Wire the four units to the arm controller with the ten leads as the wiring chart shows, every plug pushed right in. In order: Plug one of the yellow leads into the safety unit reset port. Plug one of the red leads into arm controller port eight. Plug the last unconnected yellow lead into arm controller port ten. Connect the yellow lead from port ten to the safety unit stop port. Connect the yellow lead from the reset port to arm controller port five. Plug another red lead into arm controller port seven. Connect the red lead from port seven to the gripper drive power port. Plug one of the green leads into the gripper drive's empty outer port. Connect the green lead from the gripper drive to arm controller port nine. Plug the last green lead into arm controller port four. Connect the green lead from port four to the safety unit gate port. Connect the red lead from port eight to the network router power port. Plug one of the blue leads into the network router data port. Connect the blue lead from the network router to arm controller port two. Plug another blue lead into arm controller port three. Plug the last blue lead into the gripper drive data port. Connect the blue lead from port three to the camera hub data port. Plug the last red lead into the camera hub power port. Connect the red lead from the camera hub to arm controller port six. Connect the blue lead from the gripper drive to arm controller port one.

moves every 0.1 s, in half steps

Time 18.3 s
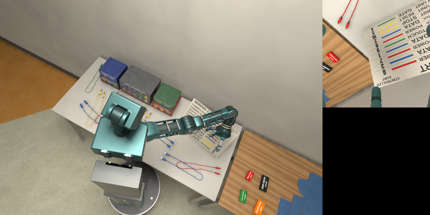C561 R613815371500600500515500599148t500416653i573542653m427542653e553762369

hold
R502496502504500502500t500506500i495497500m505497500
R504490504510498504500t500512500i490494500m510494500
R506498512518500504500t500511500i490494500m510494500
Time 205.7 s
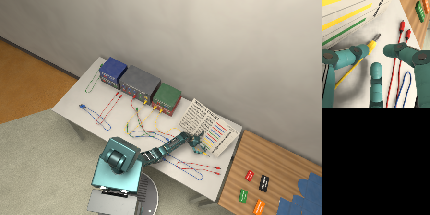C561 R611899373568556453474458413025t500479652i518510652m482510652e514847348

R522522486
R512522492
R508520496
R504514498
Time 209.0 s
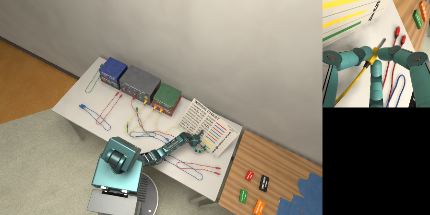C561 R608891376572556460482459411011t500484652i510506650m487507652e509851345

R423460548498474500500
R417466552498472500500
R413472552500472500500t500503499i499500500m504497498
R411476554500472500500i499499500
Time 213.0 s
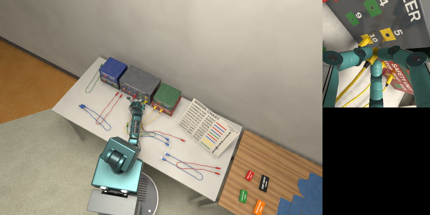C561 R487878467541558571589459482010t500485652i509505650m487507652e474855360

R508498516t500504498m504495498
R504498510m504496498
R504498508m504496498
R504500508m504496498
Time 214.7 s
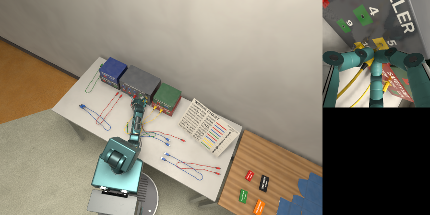C561 R490878472541558571589459482004t500487651i505503648m489506651e475852365

Rt500499500i503501501m499501500
Rt500498500i504502502m498501500
Rt500498500i504502501m498501500
Rt500498500
R498502500
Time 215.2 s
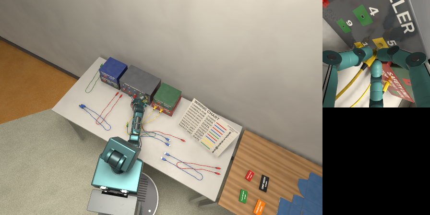C561 R490878473541558571589459482011t500485651i509505650m487508651e475852365

R496504492508500496500t500501500
R492504484518498492500t500501500m499500500
R490504480522496488500
R490504480524496487500t500498501i504502502
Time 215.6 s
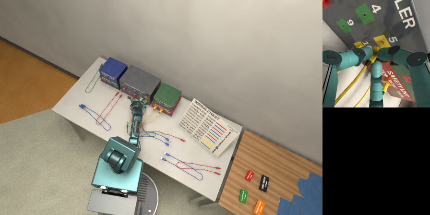C561 R489878470543548577587456478012t500485651i510506650m486508652e473856358

R492510482522496488500t500501500i499500500m504498499
R494514484520496490500t500504499i495497498m507496497
R496510490512498494500t500506497i493496496m508495496
Rt500498501i503502502m498501501
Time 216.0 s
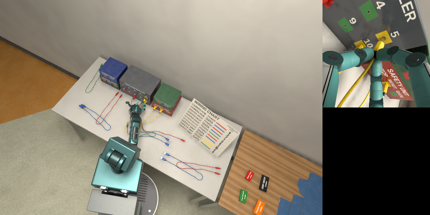C561 R487880467544534583585453474004t500488650i507504649m491505650e472860349

Rt500500501i501501501m500500501
Rt500502500i499499500m503498499
Rt500503499i497498499m503498499
Rt500504498i496498498m504497498
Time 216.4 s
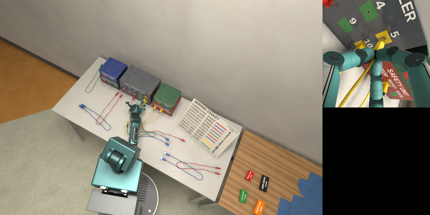C561 R487880467544534583584453474004t500488651i507504650m491505650e472860349

Rt500501500i500500501m501499500
Rt500502499i499499500m502499499
Ri499499500m503499499
R500498500t500504499i497498499m504498498
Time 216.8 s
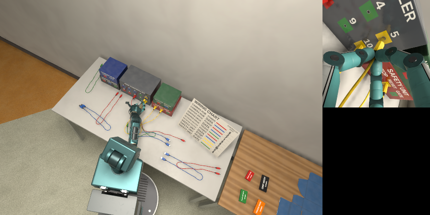C561 R487880467544534583584453474003t500488651i506504650m491505650e472860349

R500496502t500502499i499499499m503499499
R500494502t500503499i498499499m504498498
R502494502t500504499i497499499m505497498
hold
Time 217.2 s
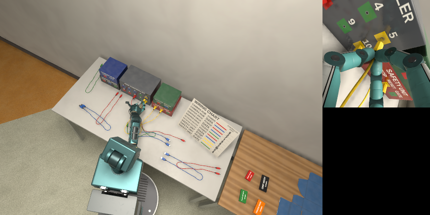C561 R487879467544534583585453475002t500489651i505503650m491505650e472860349

R504498508
R506500512t500506498i496497498m507496497
R510500516t500507497i495497497m508495496
R510500518i495497497
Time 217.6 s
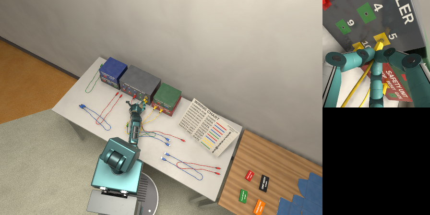C561 R488879468544534583585453475000t500489652i504502649m491505651e472859351

R510500520
R510498518
R508498514
hold
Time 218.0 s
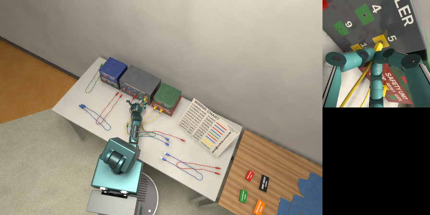C561 R488879470544534583585453475000t500489652i502501648m491505651e473858352

R506500512
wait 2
R508498516
R510498520
R512498522
